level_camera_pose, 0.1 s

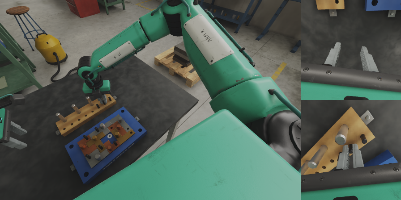R -239 522 393, -2 100 0, 98 2 18, 9. L -435 423 158, -1 100 0, 51 0 -86, 45. Base. Camera 571, 0 79 61, 100 0 0
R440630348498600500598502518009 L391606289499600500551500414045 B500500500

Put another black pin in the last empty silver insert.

R440630348499600500598501518000
